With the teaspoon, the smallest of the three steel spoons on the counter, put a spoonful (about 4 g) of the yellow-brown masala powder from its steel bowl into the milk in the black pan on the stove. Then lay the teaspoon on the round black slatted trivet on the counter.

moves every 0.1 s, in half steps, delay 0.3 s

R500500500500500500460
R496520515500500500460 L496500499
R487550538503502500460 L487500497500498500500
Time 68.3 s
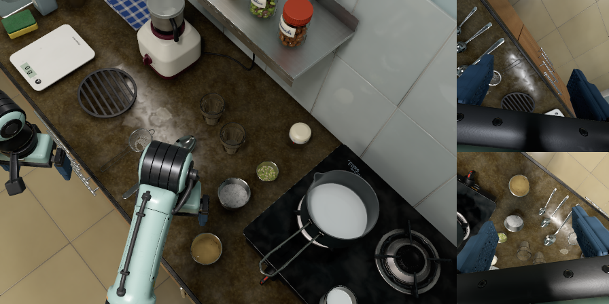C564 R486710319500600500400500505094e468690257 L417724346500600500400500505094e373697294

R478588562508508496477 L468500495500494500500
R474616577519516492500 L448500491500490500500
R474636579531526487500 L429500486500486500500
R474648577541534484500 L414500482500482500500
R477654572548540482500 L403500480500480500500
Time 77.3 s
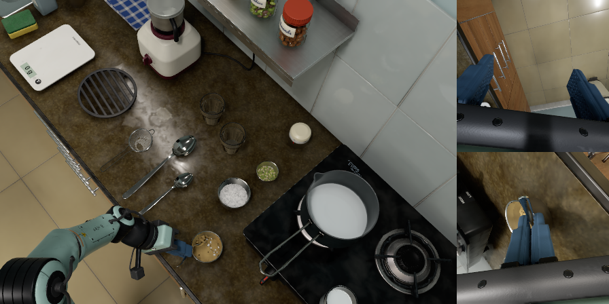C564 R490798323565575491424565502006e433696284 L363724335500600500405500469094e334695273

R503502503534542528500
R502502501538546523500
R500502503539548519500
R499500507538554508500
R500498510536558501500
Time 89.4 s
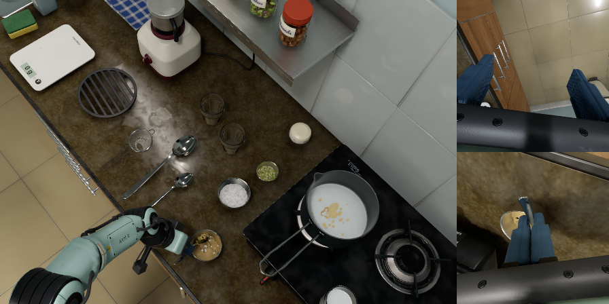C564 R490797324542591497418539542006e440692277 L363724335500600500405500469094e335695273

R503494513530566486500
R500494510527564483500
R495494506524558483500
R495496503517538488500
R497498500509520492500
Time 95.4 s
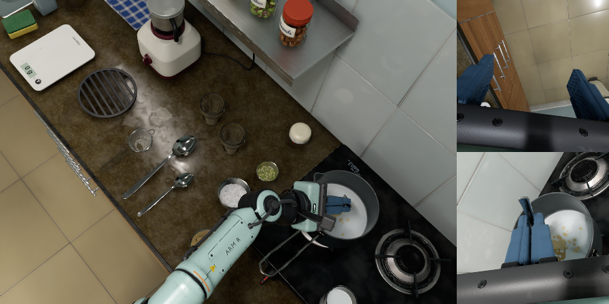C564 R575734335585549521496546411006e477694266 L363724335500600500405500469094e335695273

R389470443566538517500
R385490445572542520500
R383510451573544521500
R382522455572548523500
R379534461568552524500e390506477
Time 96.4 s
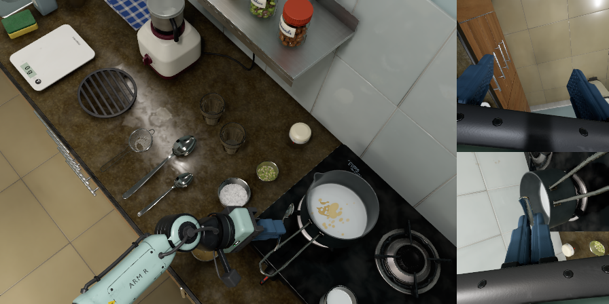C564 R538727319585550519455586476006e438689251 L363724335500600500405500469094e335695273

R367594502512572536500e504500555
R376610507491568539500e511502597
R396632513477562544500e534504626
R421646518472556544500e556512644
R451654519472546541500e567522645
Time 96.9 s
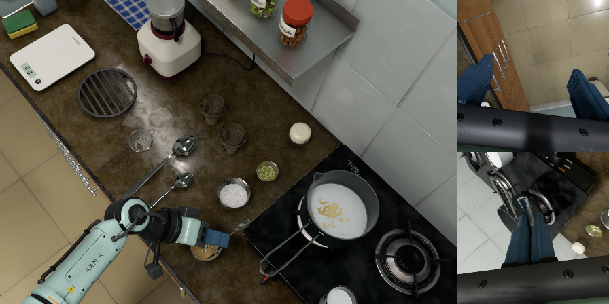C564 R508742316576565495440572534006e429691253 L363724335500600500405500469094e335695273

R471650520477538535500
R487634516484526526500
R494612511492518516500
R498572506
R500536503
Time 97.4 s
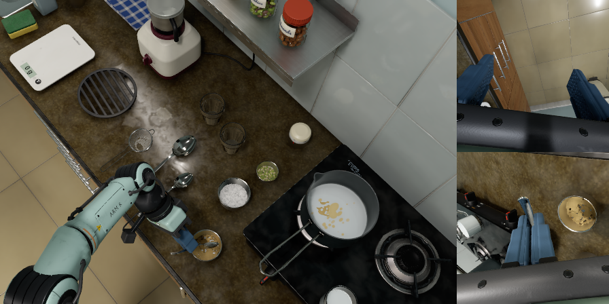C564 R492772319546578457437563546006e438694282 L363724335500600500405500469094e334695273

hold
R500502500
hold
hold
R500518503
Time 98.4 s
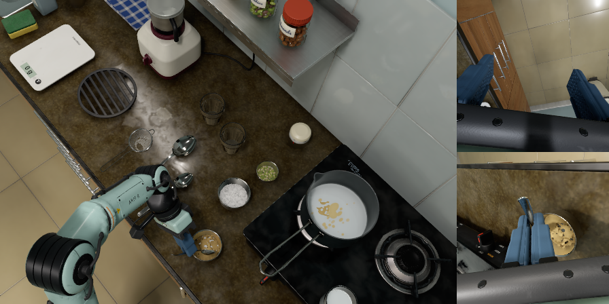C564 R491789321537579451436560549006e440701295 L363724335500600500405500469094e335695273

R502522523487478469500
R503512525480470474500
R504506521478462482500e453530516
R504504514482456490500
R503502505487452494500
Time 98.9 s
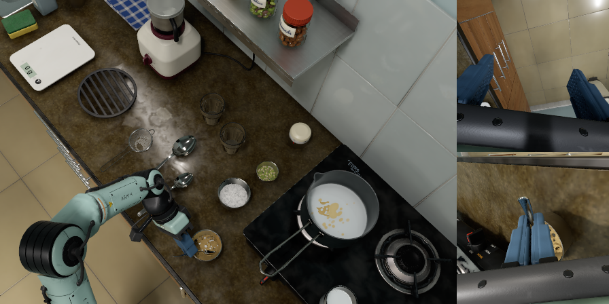C564 R492797323547573450441568543006e432708303 L363724335500600500405500469094e335695273

R500502500490450497500
R500500497493450496500
R500500497494450498500
R500500497493450499500
R497498497493450499500
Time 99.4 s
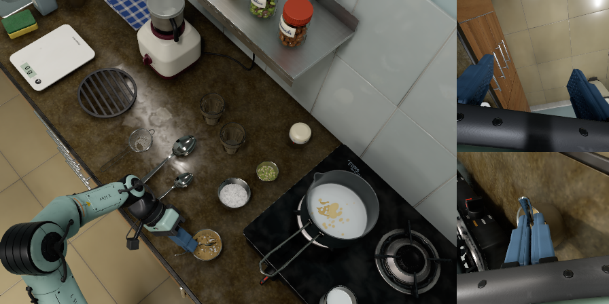C564 R492798326568561460439578515006e422711303 L363724335500600500405500469094e335695273

R488496496492452504500
R483496496494456508500
R483498496503476515500
R488500498512500523500
R493500499522520530500e579450476
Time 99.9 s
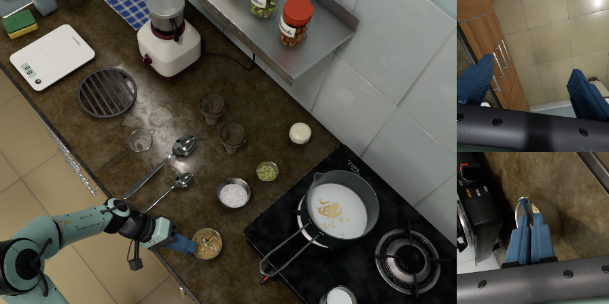C564 R492798325579559485439579489006e415708293 L363724335500600500405500469094e335695273

R497500500525530533500
R500500500528532536500
R500500500528534536500
R500500500529536534500
R502502501530538532500
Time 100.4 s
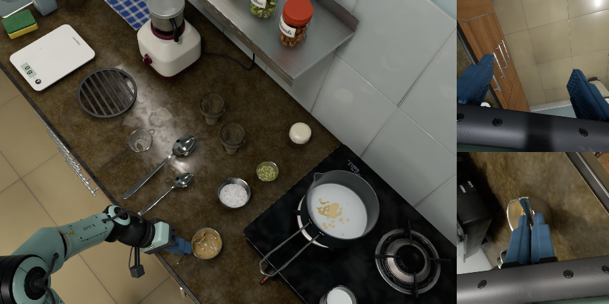C564 R489797325569572493428569494006e424699286 L363724335500600500405500469094e334695273

R503502503533542529500
R503502503534544528500
R502500501535546523500
R500502503537548518500
R499500507538554508500
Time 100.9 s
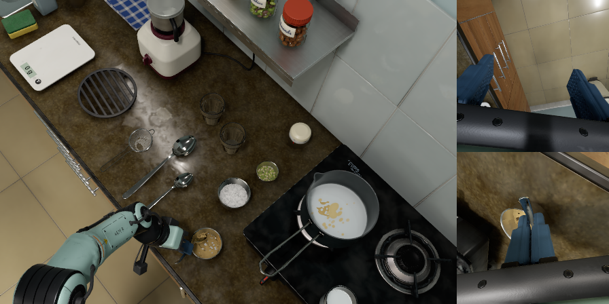C564 R490798325547588495416547528006e441693279 L363724335500600500405500469094e334695273

R500500510536558501500
R499496514532564492500
R499496514530566488500
R497494510527566483500
R495494506525558482500
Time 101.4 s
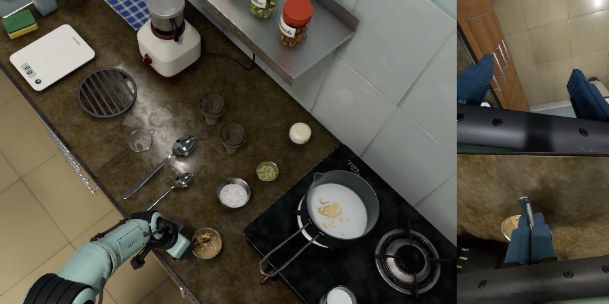C564 R490798326537593504430525567006e443691276 L363724335500600500405500469094e334695273

R494494501517540485500
hold
hold
hold
hold
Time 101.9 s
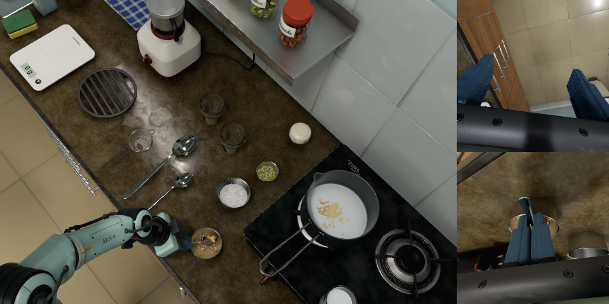C564 R489797328548587503469514594006e425697281 L363724335500600500405500469094e334695273

hold
hold
hold
Re514496496
Re523490493
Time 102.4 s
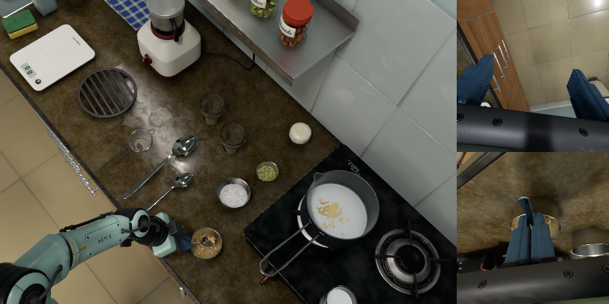C564 R489797327549587503471514595006e424698281 L363724335500600500405500469094e334695273

R500492500
R502464501e522482466
R503430503501500498500
R507396501503500497500
R514372499505498494500
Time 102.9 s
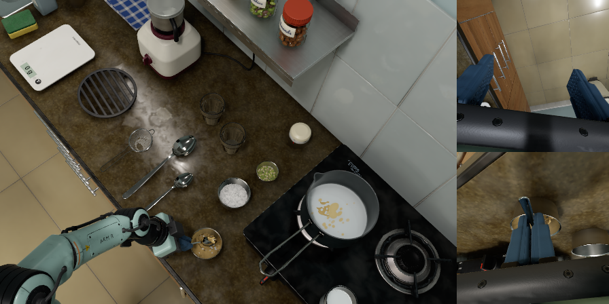C564 R489796327549587503471514595006e426696280 L363724335500600500405500469094e334695273

R527354499506496492500
R538344500509496489500e520482416
R556342501510494488500
R574348504514494486500
R599360506515492484500
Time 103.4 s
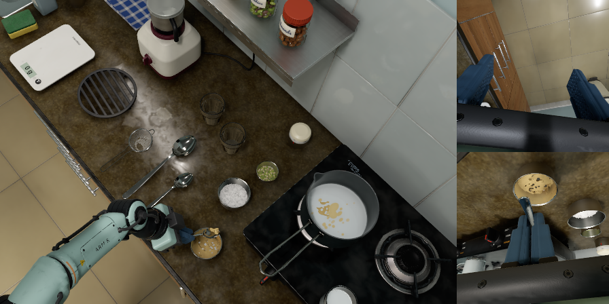C564 R491775328551586506470511595006e428692265 L363724335500600500405500469094e335695273

R619376509517492483500
R638398512515492481500
R654422514514494483500
R662448516513494484500
R667468517509492486500
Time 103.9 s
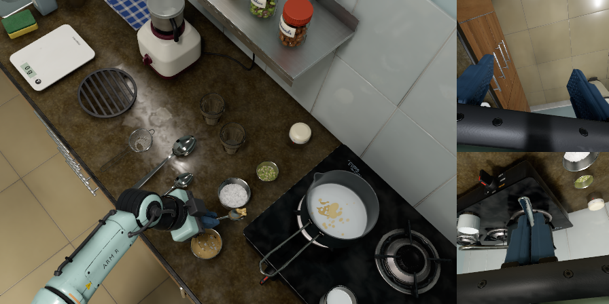C564 R507745329558580517466505594006e435689255 L363724335500600500405500469094e335695273

R665484513496482486500
R660494506480470484500
R652502497459452477500
R637504490443440469500
R609500486433432461500
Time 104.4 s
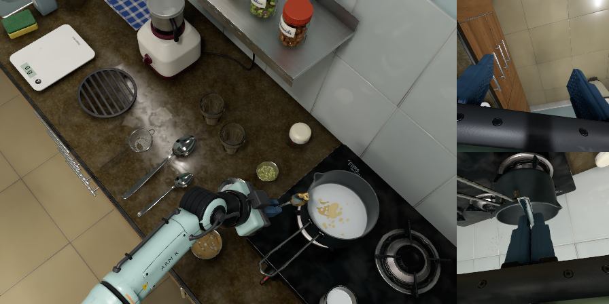C564 R540733332564572526461502592006e454688260 L363724335500600500405500469094e334695273

R579494485429430458500
R551488485427432456500
R534486487426434455500
R523486491423438455500
R519490495422440457500
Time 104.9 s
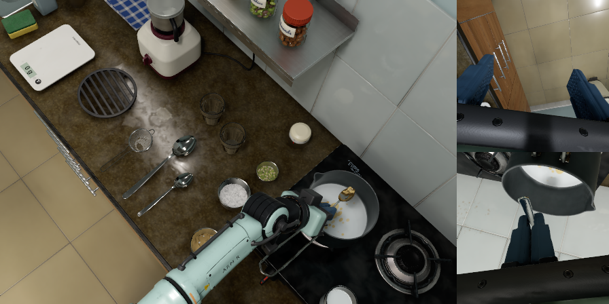C564 R566734331568569526435539566006e472692264 L364724335500600500405500469094e334695273

R516498503420444456500
R515508507419446457500
R511516512418446459500
R509516518417448463500
R506516521417450466500
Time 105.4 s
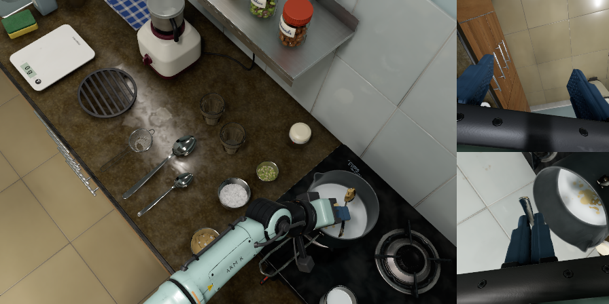C564 R573731328577559524441581492006e473692263 L363724335500600500405500469094e335695273

R505510525420454468500
R504506524428458475500
R501500521441466480500
R500498513463478488500
R499498507
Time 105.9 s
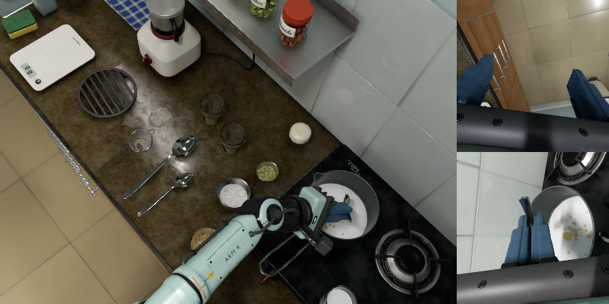C564 R575734331583551522475570434006e475693265 L363724335500600500405500469094e335695273

hold
hold
hold
hold
R500500500499500502500
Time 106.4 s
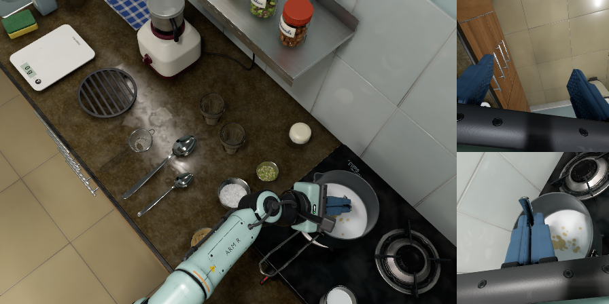C564 R575734335585548522496546411006e477693266 L363724335500600500405500469094e335695273

hold
hold
R497494500
R485470509504504501500
R465440521512506502500
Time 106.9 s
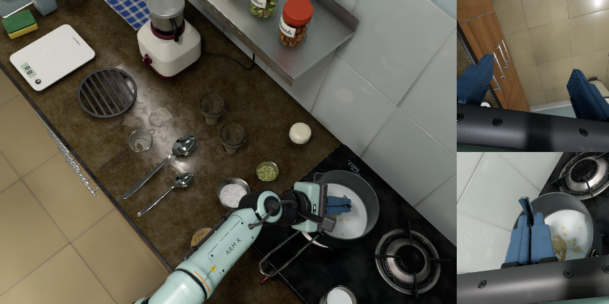C564 R575734335584549522496546411006e477694266 L363724335500600500405500469094e335695273

R432428540526514506500
R400434553540518512500e471490494
R370460567554522519500e467490493
R356484576564520523500
R346512581567518529500
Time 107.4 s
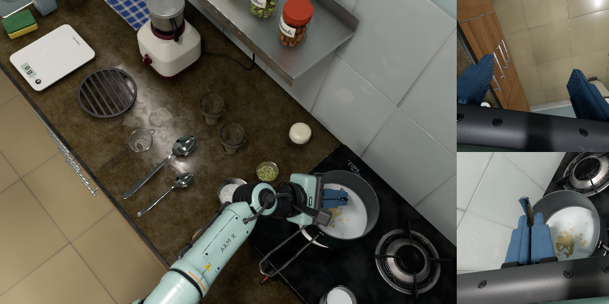C564 R572729337585549521494549413006e476693265 L363724335500600500405500469094e334695273

R345528583566514533500
R347542584564512539500
R348552585561510542500
R351560585557510544500
R352564586553508546500
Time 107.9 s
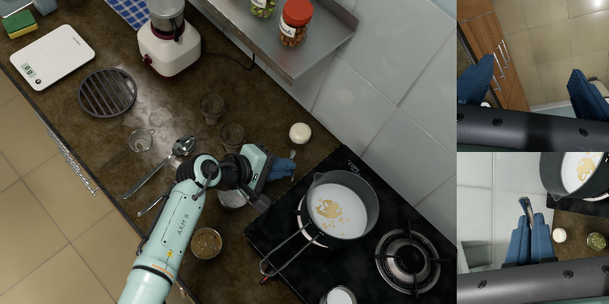C564 R541724353580551532471579446006e470691264 L363724335500600500405500469094e335695273

R354568587550508549500
R354570587546506551500
R356570589542506553500
R357572590537506553500e564552586
R359572591534506553500e559564602
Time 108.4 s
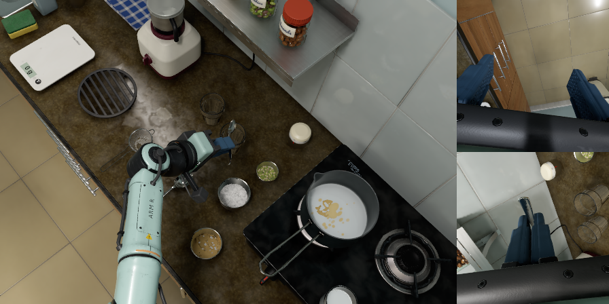C564 R509736371565557549443580483006e473693268 L363724335500600500405500469094e335695273

R360574592530506555500e547574610
R362574594525506554500e527578615
R363574595520504555500
R365576596517504552500
R368578599512502551500
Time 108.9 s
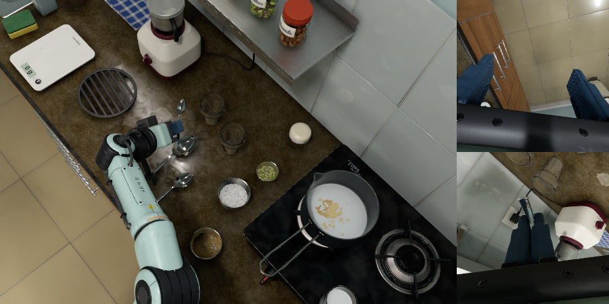C564 R479751390545563563416554505006e485704286 L363724335500600500405500469094e335695273

R371580601508500548500
R375582602506498543500e452600603
R384586604502496535500
R391590605501494527500
R408592600500492516500
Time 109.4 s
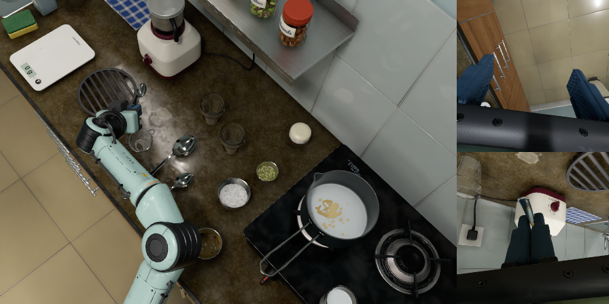C564 R451767411521569569402518512006e483722310 L363724335500600500405500469094e334695273

R423590592499492507500
R445584577
R462576562
R479564545
R492550529
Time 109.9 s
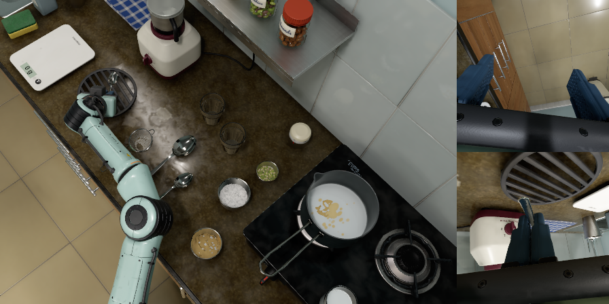C564 R430784430506571570400500509006e467743329 L363724335500600500405500469094e334695273

R500530516
R502514507
hold
hold
hold
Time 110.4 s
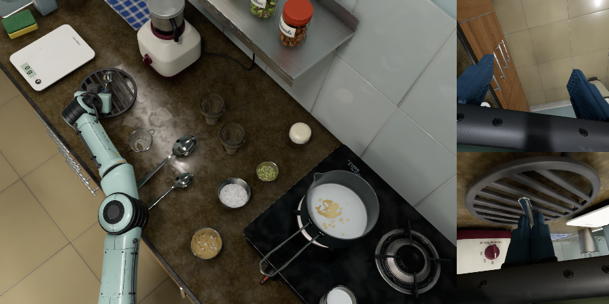C564 R423799441505572570400500507006e454755333 L363724335500600500405500469094e335695273

hold
hold
R502500501
hold
R502500501
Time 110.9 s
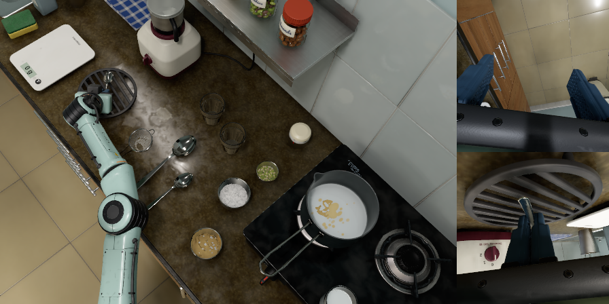C564 R423800441505571570400500507006e454755333 L363724335500600500405500469094e334695273

hold
hold
R500502500
R500506500
R500512500503498500500
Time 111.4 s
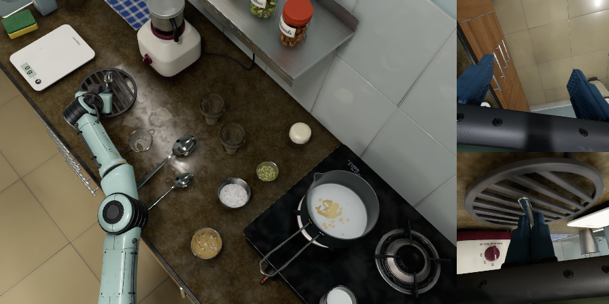C564 R423800442505571570400500507006e454756333 L363724335500600500405500469094e334695273

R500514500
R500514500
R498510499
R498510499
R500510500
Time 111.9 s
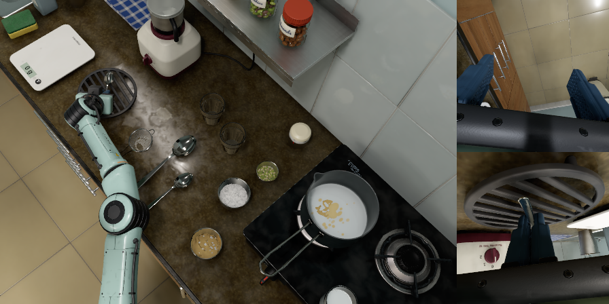C564 R423801442505571571400500507006e455756334 L363724335500600500405500469094e334695273

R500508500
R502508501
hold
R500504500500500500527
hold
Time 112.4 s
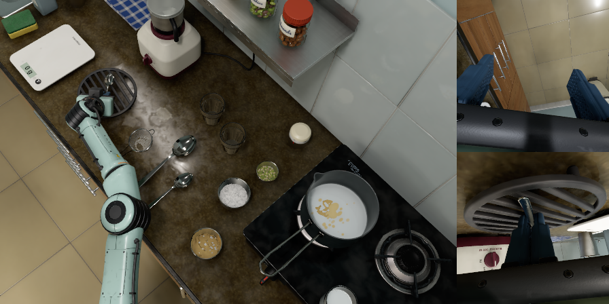C564 R423803441504570571400500507006e455757334 L363724335500600500405500469094e335695273

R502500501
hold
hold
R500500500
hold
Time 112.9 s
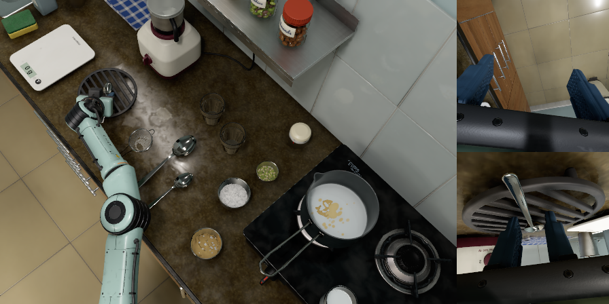C564 R423804442505570571400500507031e455757334 L363724335500600500405500469094e334695273

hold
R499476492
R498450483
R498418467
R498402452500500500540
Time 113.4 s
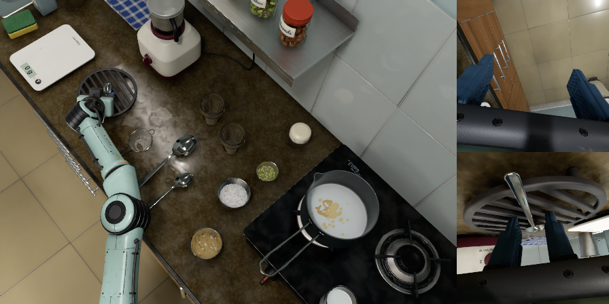C564 R423804442505570571400500507031e455757334 L363724335500600500405500469094e334695273

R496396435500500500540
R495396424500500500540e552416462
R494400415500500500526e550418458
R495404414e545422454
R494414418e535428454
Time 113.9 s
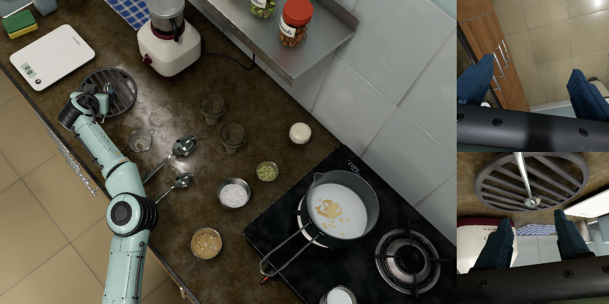C564 R423788434505570571400500507068e461744330 L363724335500600500405500469094e335695273

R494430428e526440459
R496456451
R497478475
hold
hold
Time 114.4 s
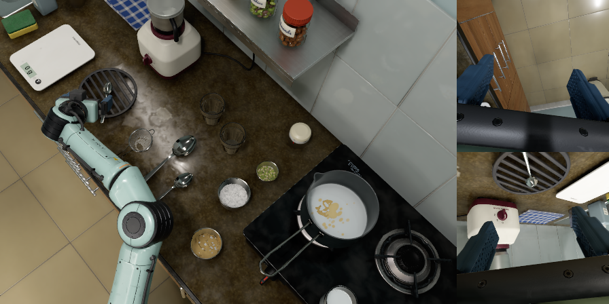C564 R422770419505570572400500506094e470728321 L363724335500600500405500469094e335695273

hold
hold
hold
hold
hold
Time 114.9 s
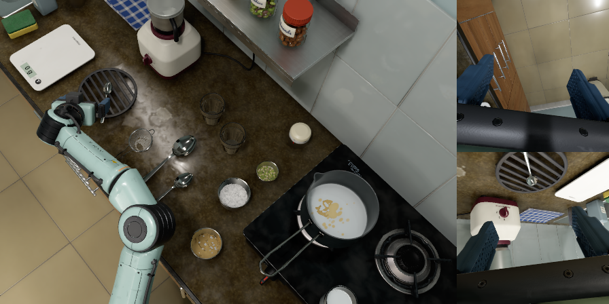C564 R421766414505570571400500507094e471726319 L363724335500600500405500469094e335695273

hold
hold
hold
hold
hold
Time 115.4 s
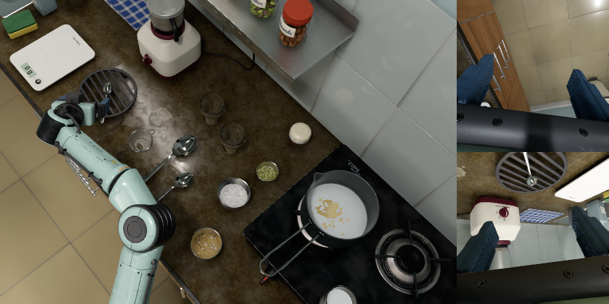C564 R421766414505570571400500507094e471726319 L363724335500600500405500469094e335695273

hold
hold
hold
hold
hold
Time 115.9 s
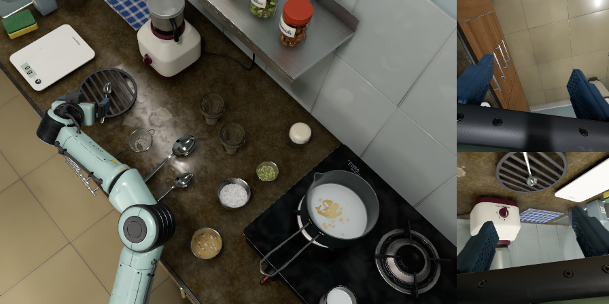C564 R421766414505570571400500507094e471726319 L363724335500600500405500469094e335695273

hold
hold
hold
hold
hold
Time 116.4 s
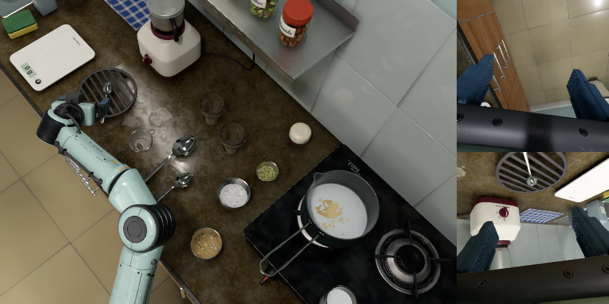C564 R421766414505570571400500507094e471726319 L363724335500600500405500469094e335695273

done
